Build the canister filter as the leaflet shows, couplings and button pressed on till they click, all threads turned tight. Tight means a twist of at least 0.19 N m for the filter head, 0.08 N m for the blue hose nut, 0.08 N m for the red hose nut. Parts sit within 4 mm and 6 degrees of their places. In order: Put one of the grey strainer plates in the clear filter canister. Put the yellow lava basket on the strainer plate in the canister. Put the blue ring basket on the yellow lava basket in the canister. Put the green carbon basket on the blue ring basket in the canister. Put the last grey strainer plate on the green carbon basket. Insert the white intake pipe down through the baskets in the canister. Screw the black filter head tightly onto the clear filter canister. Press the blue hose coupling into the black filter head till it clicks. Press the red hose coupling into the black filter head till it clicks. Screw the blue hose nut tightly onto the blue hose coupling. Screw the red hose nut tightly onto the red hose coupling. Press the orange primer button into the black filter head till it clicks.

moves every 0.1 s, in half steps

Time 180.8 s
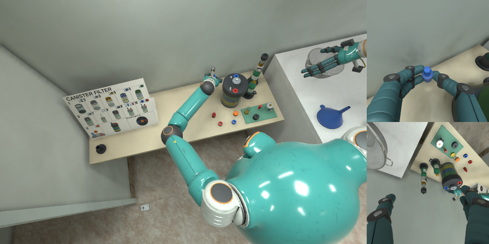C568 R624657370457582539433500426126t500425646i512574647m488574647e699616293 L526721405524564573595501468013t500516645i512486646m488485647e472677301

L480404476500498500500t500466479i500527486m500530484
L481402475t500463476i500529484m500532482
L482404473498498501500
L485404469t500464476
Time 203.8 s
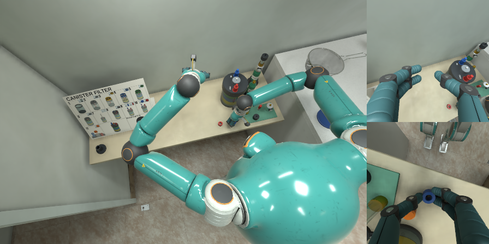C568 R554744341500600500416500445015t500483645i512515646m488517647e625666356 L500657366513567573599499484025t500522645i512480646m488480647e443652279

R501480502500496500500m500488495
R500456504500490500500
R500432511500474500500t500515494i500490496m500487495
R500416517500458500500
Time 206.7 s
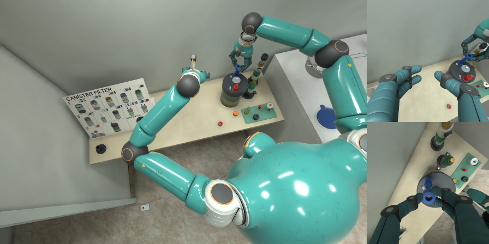C568 R554683392500600498573499431015t500484645i512515646m488517647e619632358 L500656366513567574599499484025t500522645i512480646m488480647e443652279

R512528514
R507520508498500501500
R503518503
R500520500
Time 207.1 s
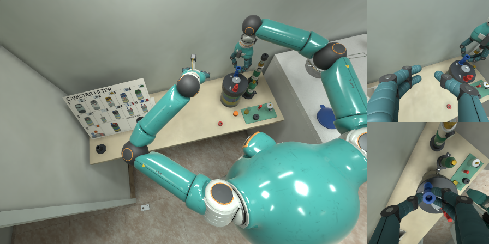C568 R555688393499600496573498431015t500484645i512515646m488517646e619636358 L500656366513567573599499483025t500522645i512480646m488480647e443652279

R497520499
R500520500
R500512500
hold
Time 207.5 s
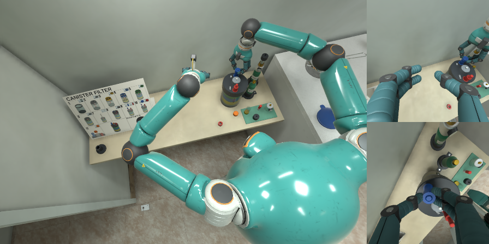C568 R555691393500600497573498431015t500484645i512515646m488517646e620638359 L500656366513567574599499483025t500522645i512480646m488480647e443652279

hold
hold
R503502501500548500500
R503502501500596500500e509496501
R503504501500616500500
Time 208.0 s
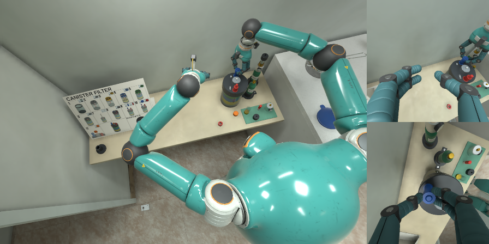C568 R555691393499600497546498411015t500484645i512515646m488517646e621637359 L500657366513567573599499484025t500522645i512480646m488480647e443652279

R503502501498618501500
R503502501498618501500e511494500
R502502499498616501500
R502502499500616500500
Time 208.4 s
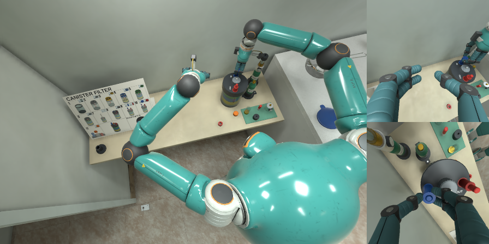C568 R555691393496600499462497407015t500484645i512515646m488517646e623636359 L500657366513567573599499483025t500522645i512480646m488480647e443652279

R502502499500618500500
R502502499500618500500e506492500
R502502499498616501500
R502502499498616501500
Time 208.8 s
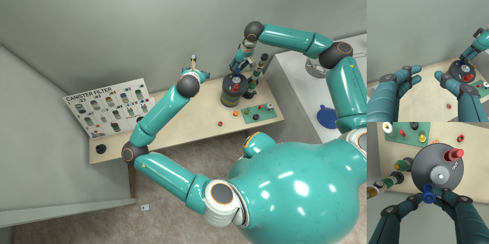C568 R556691392497600502405497469015t500484645i512515646m488517646e624635359 L500657366513567573599499483025t500522645i512480646m488480647e443652279

R500502500500616500500e497490499
R500502500500618500500
R500502500500618500500
R500502500498616501500
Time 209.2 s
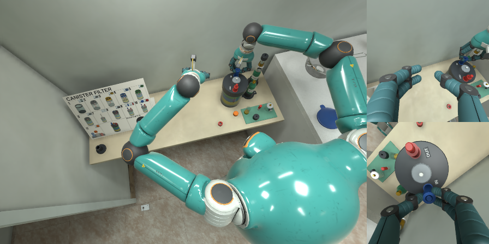C568 R555691392499600504415497552015t500484645i512515646m488517646e623634358 L500656366513567573599499484025t500522645i512480646m488480647e443652279

R501502502498616501500e490492497
R501504502500616500500
R501502502499616498500
R501504502497616499500e487494501
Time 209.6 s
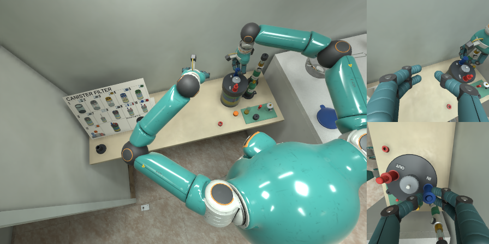C568 R555691392502600503484497599015t500484645i512515646m488517646e621633358 L500656366513567573599499484025t500522645i512480646m488480647e443652279

R501504502500618500500
R501502502500618500500
R501502502500616500500
R501504502500616500500e493494499
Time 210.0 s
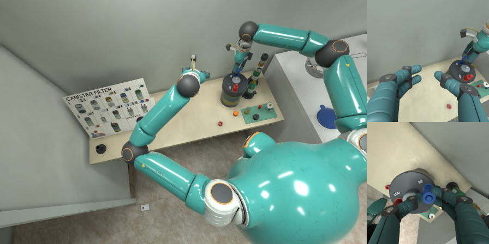C568 R554691393503600500565497576015t500484645i512515646m488517646e619632358 L500657366513567573599499484025t500522645i512480646m488480647e443652279

R501504502498616501500
R501502502498616501500
R503502501498608501500
R502502499499568498500
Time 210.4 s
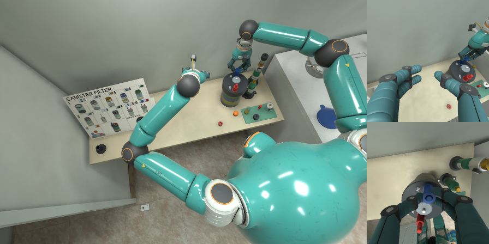C568 R555691393502600498600498502015t500484645i512515646m488517646e618631358 L500657366513567573599499484025t500522645i512480646m488480647e443652279

R502502499499526498500
L500500500
hold
Rt500515494i500490497m500486495
Rt500505498i500497499m500495498
R499500498t500499500i500501500m500501500
Rt500498500i500502500m500502500
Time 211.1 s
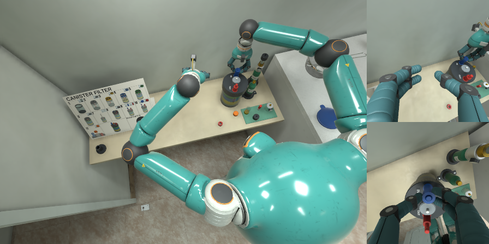C568 R555691393502600497600497491018t500482645i512516646m488518647e618631358 L500657366513567573599499483025t500522645i512480646m488480647e443652279

R499500498500492500500t500497500i500503500m500503500
R501500497501454502500t500496500i500504500m500504500e504494499
R501500497501414504500t500495500i500506500m500505500
R502496499503394503500m500503500
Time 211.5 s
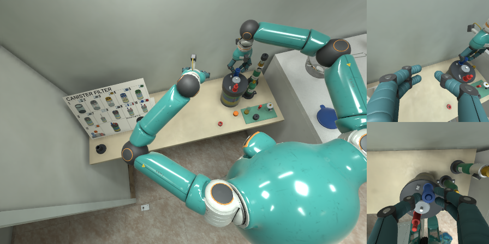C568 R555691393502600499594499533027t500477645i512521646m488522647e619631358 L500656366513567574599499483025t500522645i512480646m488480647e443652279

R502498499503390501500t500498500i500503500
R503496501501390502500e509502501
R503496501499390503500
R502496499499390503500
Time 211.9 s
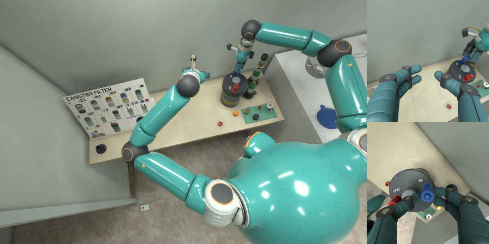C568 R555690393500600500540500592030t500476645i512523646m488523647e621632358 L500657366513567573599499483025t500522645i512480646m488480647e443652279

R500500500501390502500
R500502500500390500500e500502500
R500500500500390500500
R498498501502390499500
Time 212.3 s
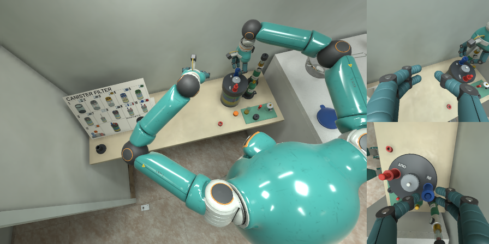C568 R555690393500600500460500592030t500476645i512523646m488523647e621633358 L500656366513567574599499483025t500522645i512480646m488480647e443652279

R500502500502390499500
R500502500500390500500e500502500
R500500500500390500500
R500498500500390500500
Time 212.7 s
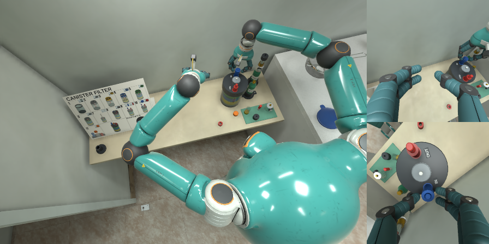C568 R555690393500600500406500534030t500476645i512523646m488523647e621634358 L500656366513567574599499484025t500522645i512480646m488480647e443652279

R500502500500390500500
R501502502502390499500e500500500
R500500500502390499500
R500498500500390500500
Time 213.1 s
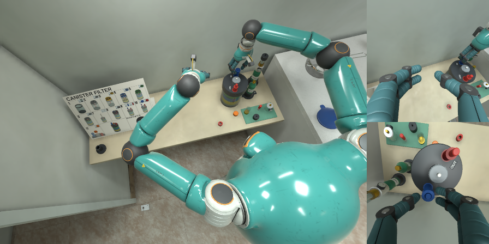C568 R555690393500600500411500454030t500476645i512523646m488523647e621635358 L500656366513567574599499484025t500522645i512480646m488480647e443652279

R500502500500390500500
R500500500500390500500e501500502
R500500500502390499500
R500500500502390499500
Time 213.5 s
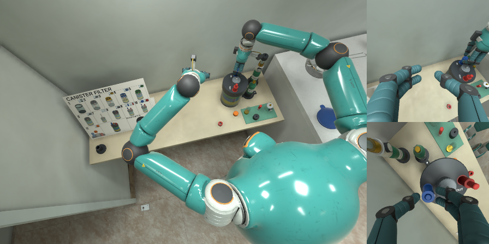C568 R555690393500600500473500404030t500476645i512523646m488523647e621636359 L500657366513567573599499483025t500522645i512480646m488480647e443652279

R500498500500398500500
R500500500500436500500
R500502500500476500500
hold
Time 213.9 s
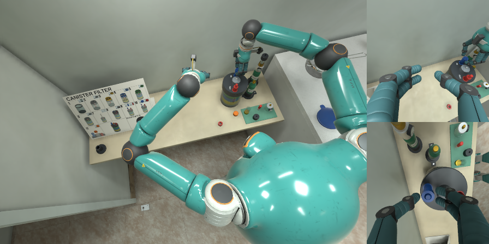C568 R555690393500600500512500401030t500476645i512523646m488523647e621637359 L500657366513567573599499484025t500522645i512480646m488480647e443652279

R500500500
R500500500t500504500i500496500m500496500
Rt500505500m500495500
R500502500i500496500m500495500
Rt500505500i500496500m500495500
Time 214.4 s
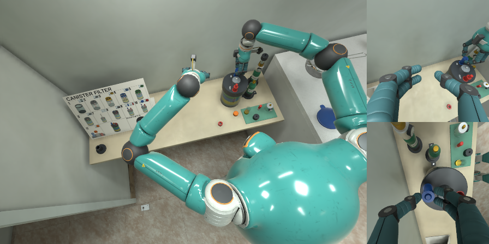C568 R555690393500600500511500401022t500480646i512519646m488518647e621637359 L500657366513567573599499484025t500522645i512480646m488480647e443652279

Rt500499500i500496500m500495500
Rt500499500i500496500m500498500
Ri500496500m500500499
R500502500i500495500
R500502500500508500500t500502500i500499500m500498500
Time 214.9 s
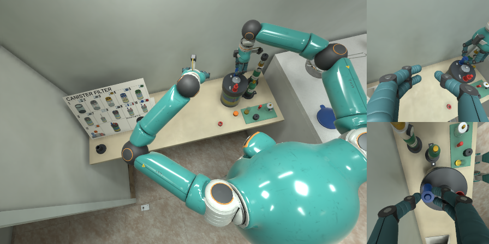C568 R555690393500600500511500401020t500478646i512515647m488517646e621637359 L500657366513567573599499483025t500522645i512480646m488480647e443652279

R500502500500546500500t500510497i500495498m500492498e502492499
R501502502500586500500t500517493i500489495m500486495
R500502500500604500500t500521491i500486494m500483494
R500502500500608500500t500515493i500489495m500487495
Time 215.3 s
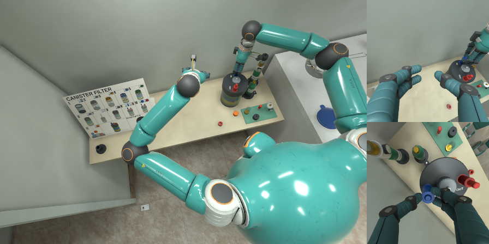C568 R555691393500600500451500413015t500482645i512513646m488515646e622636359 L500657366513567573599499483025t500522645i512480646m488480647e443652279

R500500500500610500500t500516494m500486495e499494498
R501500502500610500500t500518492i500487495m500485494
R501500502500612500500t500516494i500489496m500486495
R501500502498612501500t500518492i500487495m500485494e500496500
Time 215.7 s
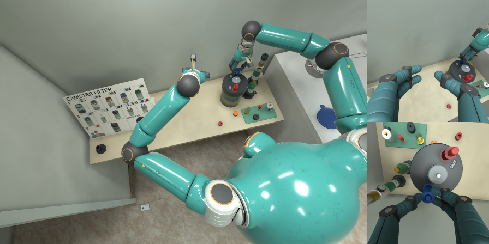C568 R555691393500600500403500477015t500482645i512513646m488515646e621636358 L500657366513567573599499484025t500522645i512480646m488480647e443652279

R501500502498610501500t500520491i500486494m500483493
R501500502500610500500t500521490i500485493m500482492
R500500500500610500500i500485494e499494498
R501500502500610500500
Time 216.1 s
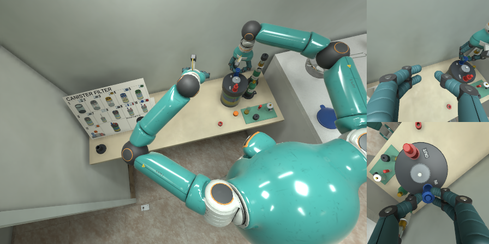C568 R555691393500600500417500555015t500482645i512513645m488515646e621635358 L500656366513567574599499484025t500522645i512480646m488480647e443652279

R503500501500610500500
R502500499498610501500e500494500
R503500501498610501500
R502500499499610498500
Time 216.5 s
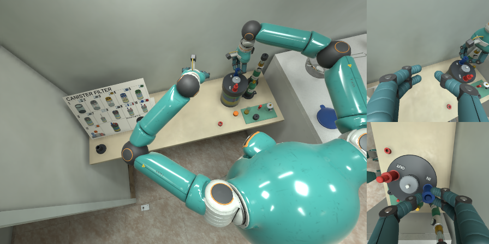C568 R555691393500600500484500599015t500482645i512513646m488515646e621634358 L500657366513567573599499484025t500522645i512480646m488480647e443652279

R502500499499610498500
R500500500498610501500e500490500
R500500500498610501500
R501500497500610500500t500518492i500487495m500484493
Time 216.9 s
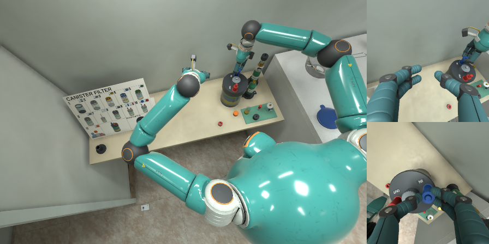C568 R555691393500600500561500579015t500482645i512513646m488515646e621632358 L500657366513567573599499483025t500522645i512480646m488480647e443652279

R501500497500610500500t500519492i500486495m500483493
R501500497500610500500t500521491i500485494m500482492e499492498
R499500498498610501500 L500500500
R499500498498602501500
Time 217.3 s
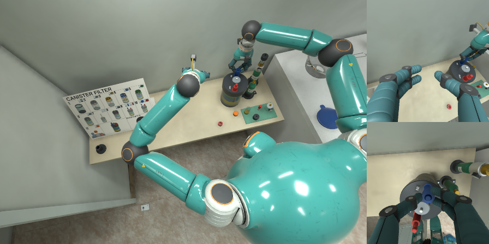C568 R555691393500600500600500510015t500482645i512513646m488515646e621631358 L500656366513567573599499484025t500522645i512480646m488480647e443652279

R499502498500564500500
R499500498500524500500
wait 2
Rt500511496i500492497m500490496
Rt500499500i500499500m500499500
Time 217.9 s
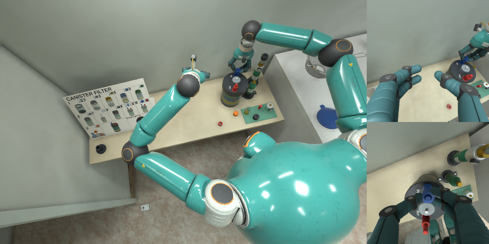C568 R555691393500600500600500491016t500481645i512514646m488515646e621631358 L500657366513567573599499483025t500522645i512480646m488480647e443652279

Rt500499500i500501500m500501500
Rt500498500i500503500m500503500
Rt500497500i500504500m500504500
Rt500497500i500504500m500504500
Ri500503500
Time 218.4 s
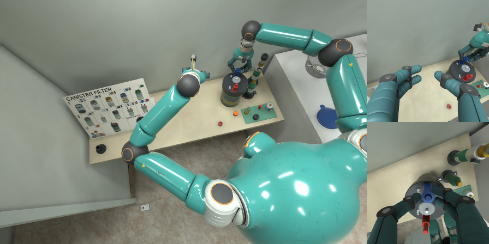C568 R555691393500600500600500491025t500477645i512518646m488520646e621631358 L500657366513567573599499483025t500522645i512480646m488480647e443652279

Rt500501500i500502500
Rt500501500i500503500m500502500
Rt500501500i500503500m500502500
Rt500499500i500503500
hold
R500500500500476500500m500501500
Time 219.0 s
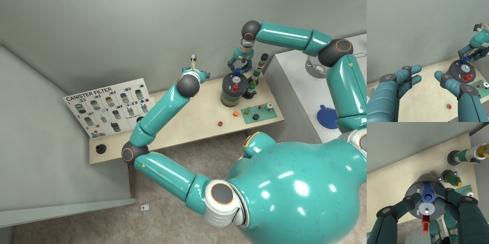C568 R555691393500600500600500491028t500477645i512522646m488522647e621631358 L500657366513567573599499483025t500522645i512480646m488480647e443652279

R500498500500432500500t500499500e500498500
R500498500500400500500
R500498500502390499500
R500498500502390499500
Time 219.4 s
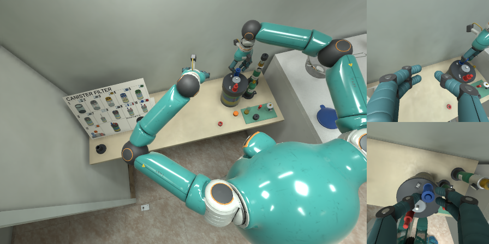C568 R555690393500600500585500552029t500476645i512522646m488523647e621632358 L500657366513567573599499484025t500522645i512480646m488480647e443652279

R500498500500390500500e500502500
R500500500500390500500
R501500502500390500500
R502500499500388500500
